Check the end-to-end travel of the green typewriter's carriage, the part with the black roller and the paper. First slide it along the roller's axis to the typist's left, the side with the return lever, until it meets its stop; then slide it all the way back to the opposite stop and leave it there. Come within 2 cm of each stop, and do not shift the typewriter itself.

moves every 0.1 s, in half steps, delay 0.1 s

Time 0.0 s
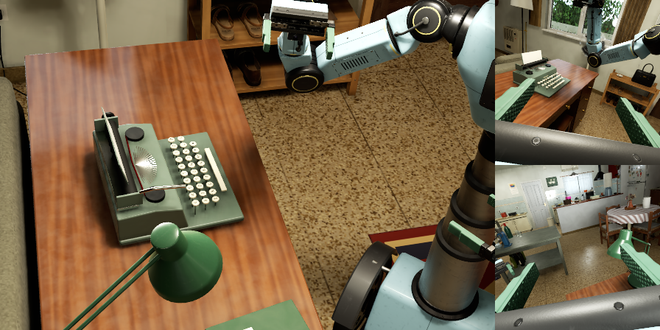C544 R542717555495507400400494505110e556783633 L625763499437507577577502563110e714788498

hold
R493510501502504496500
R481526502506510492494
R469544504511516488500
R456558507515522483492
R449568507517526480500
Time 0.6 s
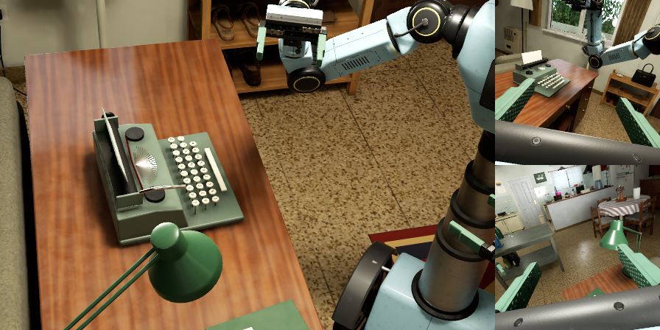C544 R535726556485515402401502516100e558785636 L625763499437507577577502564110e714788498

R449570507517528480496
R449570507518528478500
R451570508520526479496
R451570508519526481500
R451570508519528481496e504504505
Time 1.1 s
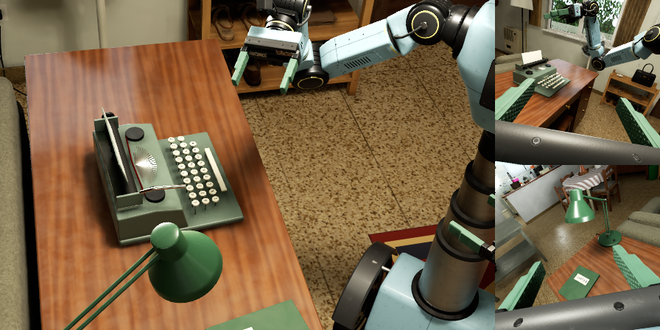C544 R522745558467536413410516541092e561787641 L625763499437507577577502564110e714788498

R452570509517528480500
R453570507517526480497
R454570510517526480500
R454570510518526478496
R455570508518526478500
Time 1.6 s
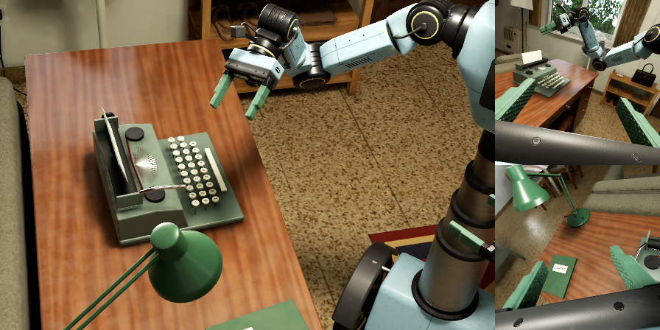C544 R509764560456557431427523565081e561787642 L625763499436507577577502564110e714788498

R455570508519528481496
R457570509519528481500
R457570509517526480496e491496478
R460570508517526480500
R461570507517526480496
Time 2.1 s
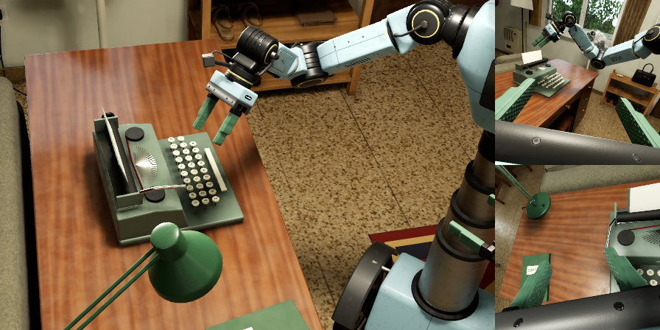C544 R497784563454576454450522584073e558785637 L625763499436507577577502564110e714788498

R461570507517526480500
R463570506517526480497
R467566503516524481500
R472562501515522483500e485480468
R478552500514518487500e486478475
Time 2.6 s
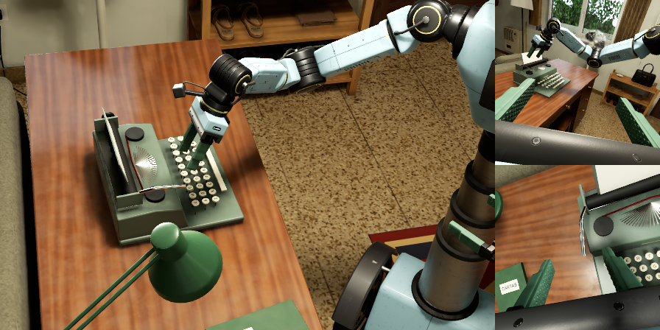C544 R488802564461589477475514596066e555781628 L625763498436507577577502564110e714788498

R484538501510514489500e487478482
R492522498505510494500e491484491
R498508499501504498497
R500500500500500500497
hold
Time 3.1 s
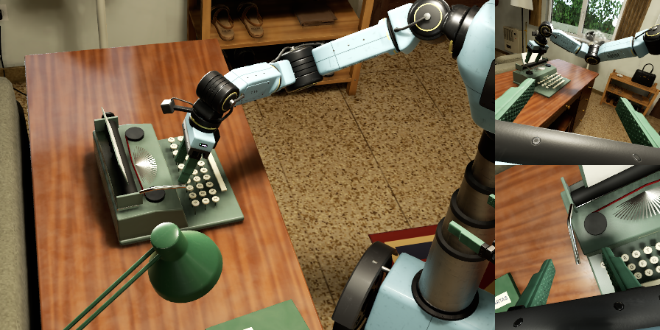C544 R485808564465592484483510598063e553778626 L625763499437507577577502564110e714788498

hold
hold
R497524492500500500495
R493548483500500500481
R488564480
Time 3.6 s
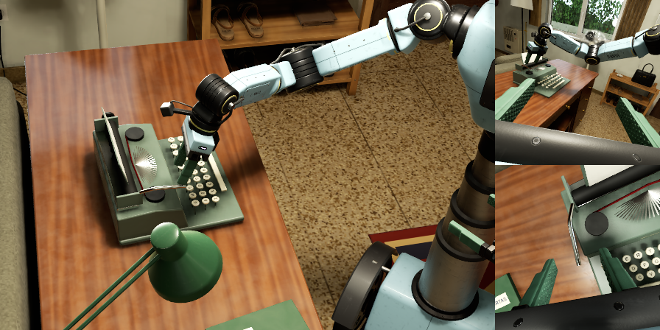C544 R484813562465592484482510598044e554779624 L625763499437507577577502564110e714788498

R482564482500500500488
R484552487
R488536492
R493518496
hold
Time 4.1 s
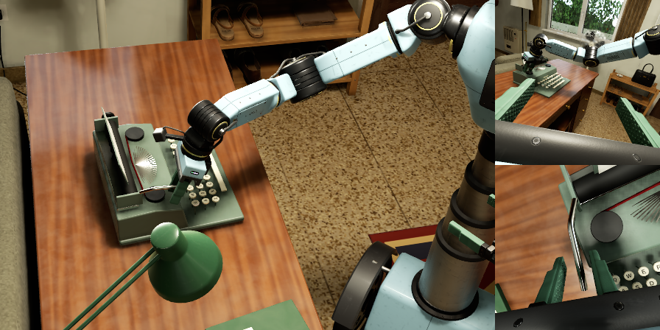C544 R481825559465592485483510598032e555781619 L625763499437507577577502564110e714788498

R500500500
R500500500500500500468
R500500500
hold
hold
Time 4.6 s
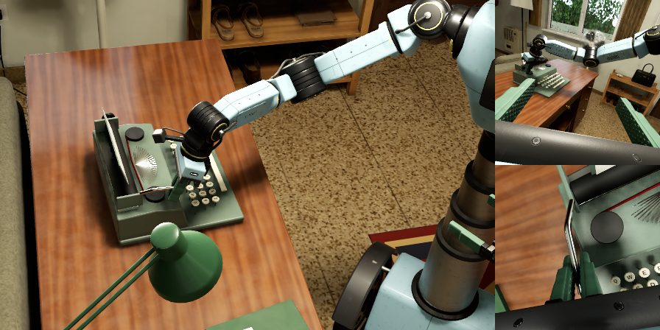C544 R481825559465592485482510598008e555781618 L625763499437507577577502564110e714788498

hold
hold
R501500498
R502498492
R504498488
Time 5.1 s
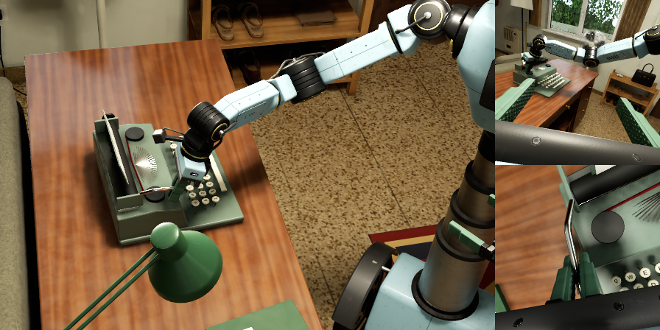C544 R481825559465592485482510598008e555781618 L625763499437507577577502564110e714788498

R504498488e496492500
R504498488
R503498490
R504498488
R504498488
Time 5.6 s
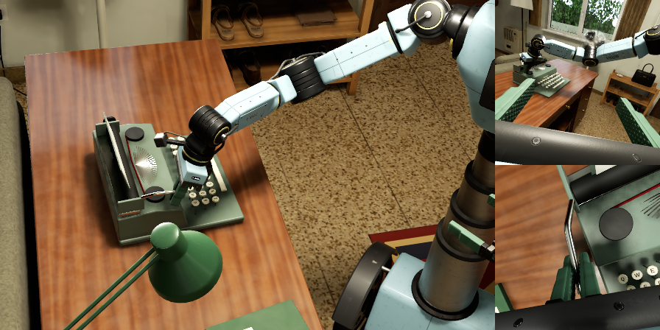C544 R482825556465592485482510598008e555780617 L625763499437507577577502564110e714788498

R504498488
R504500488
R504500488
R504500488
R504500488
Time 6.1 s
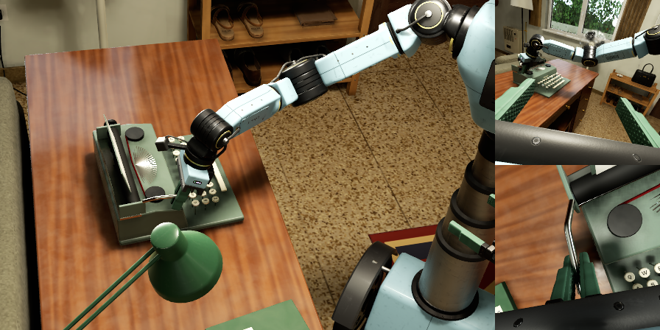C544 R483825553465592485482510598008e555780614 L625763499437507577577502564110e714788498

R504500488
R504500488
R503500490
R503500490
R504500488
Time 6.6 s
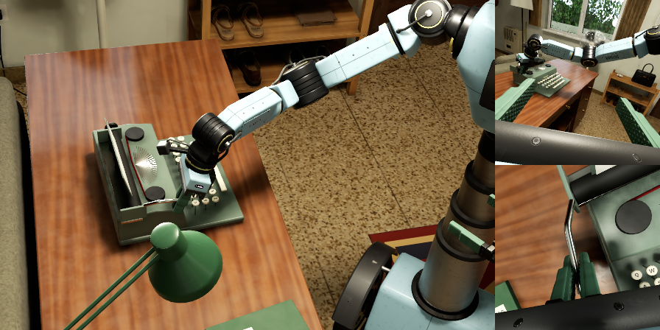C544 R484825550465592485482510598008e555779612 L625763499437507577577502564110e714788498

R504500488e496492498
R504500488e495490502
R504500493e496494500
R500500500
hold
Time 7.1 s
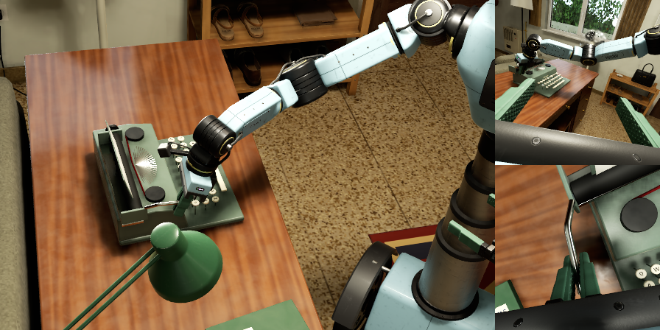C544 R484825549465592485482510598008e554778612 L625763499437507577577502563110e714788498

hold
hold
hold
hold
R499500502
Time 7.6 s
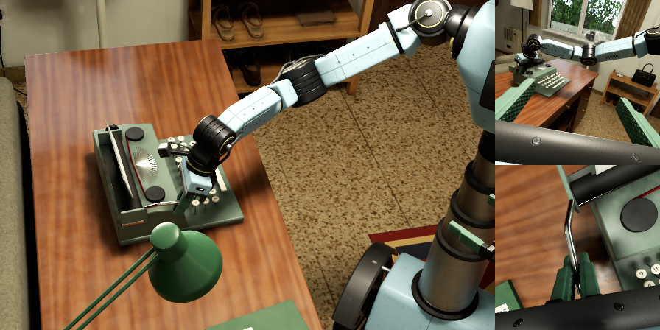C544 R484825549465592485482510598008e554778612 L625763499437507577577502564110e714788498

R495498518
R489498539
R481498562
R478498574
R477498576
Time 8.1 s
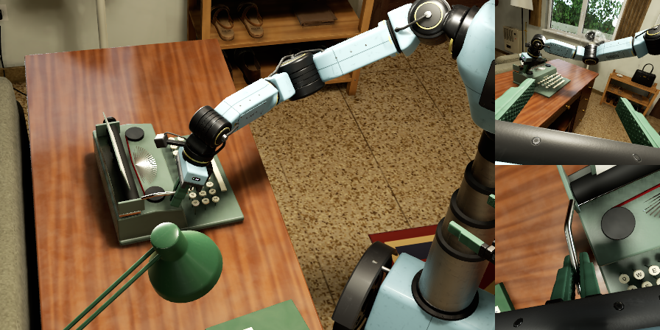C544 R481825560465592484482510598008e553778622 L625763498437507577577502564110e714788498

R478498569
R482498552
R490498533
R493498519
R496498512
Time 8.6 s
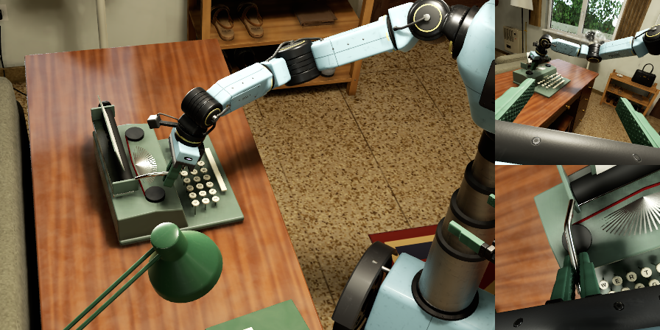C544 R477825572465592484482510598008e552776630 L625763498437507577577502564110e714788498

hold
hold
R500500500500500500500
hold
hold
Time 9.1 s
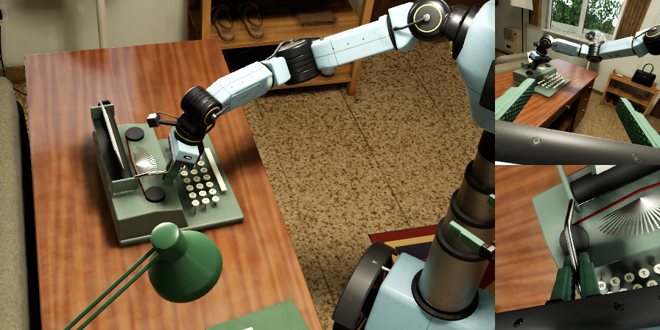C544 R477825572465592484482510598008e552776630 L625763498437507577577502563110e714788498

hold
R500500500500500500520
hold
hold
hold
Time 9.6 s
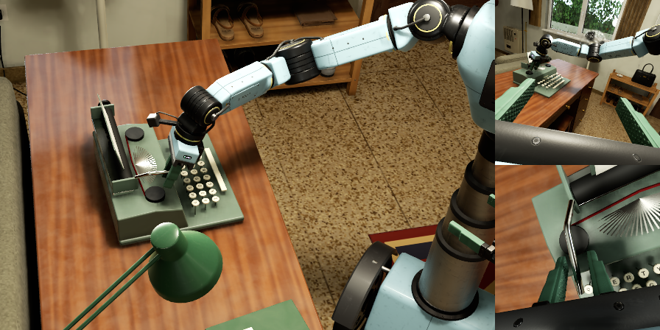C544 R477825573465592484482510598028e552776630 L625763499437507577577502564110e714788498

R504494502500500500527
R511474506
R519450512500500500538
R526424516
R534410517500500500531
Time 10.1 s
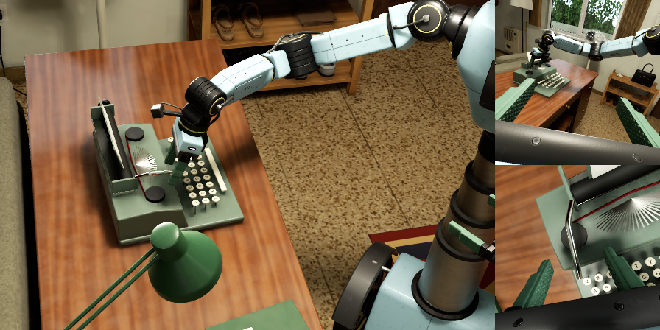C544 R480815575465592484482510598080e551773637 L625763498437507577577502563110e714788498

R536404517
R535414516501500498516
R528430512
R519454507
R507478504500500500500
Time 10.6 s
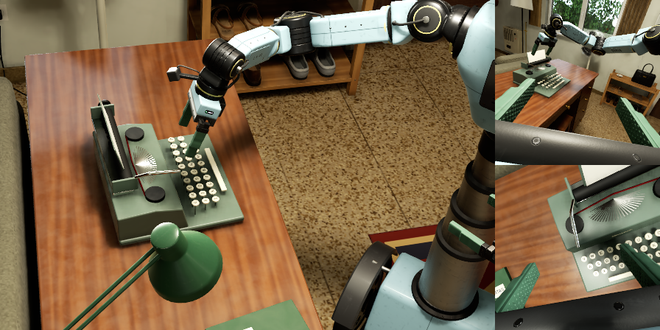C544 R488795578465592484483510598109e550765644 L625763499437507577577502563110e714788498

R502494501
hold
hold
hold
hold
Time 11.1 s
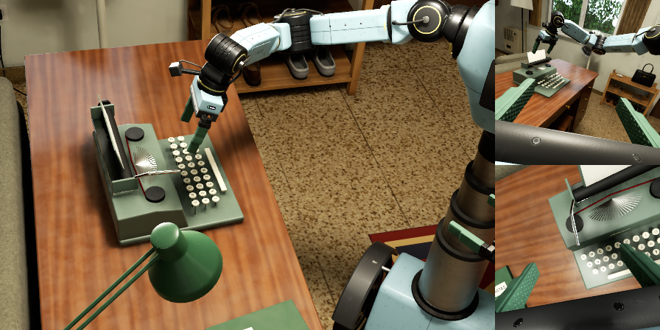C544 R489794578465592484483510598109e550765645 L625763499437507577577502563110e714788498

hold
hold
hold
hold
hold
